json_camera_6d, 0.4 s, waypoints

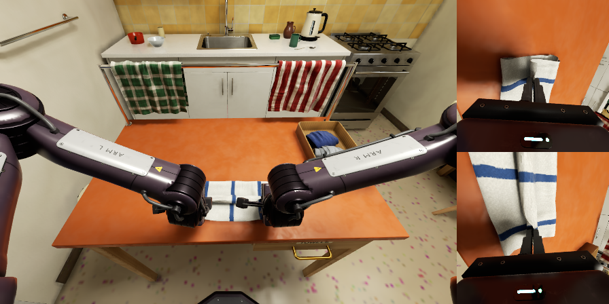R 121 160 595, 1 16 99, 0 -99 16, 3. L -92 160 596, 0 16 99, 0 -99 16, 3. Base. Head 0 46. Camera 1410, 0 -69 -72
{"right": {"position": [0.121, 0.160, 0.595], "rotation": [-1.000, -0.001, 0.006, 0.002, -0.988, 0.157], "gripper": 0.003}, "left": {"position": [-0.092, 0.160, 0.596], "rotation": [-1.000, -0.003, 0.003, 0.003, -0.987, 0.162], "gripper": 0.003}, "base": [0.000, 0.000, 0.000], "head": [0.000, 0.800]}

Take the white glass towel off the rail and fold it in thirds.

{"right": {"position": [0.121, 0.159, 0.593], "rotation": [-1.000, -0.001, 0.005, 0.002, -0.979, 0.203], "gripper": 0.011}, "left": {"position": [-0.092, 0.158, 0.594], "rotation": [-1.000, -0.003, 0.003, 0.003, -0.979, 0.203], "gripper": 0.011}, "base": [0.000, 0.000, 0.000], "head": [0.000, 0.800]}
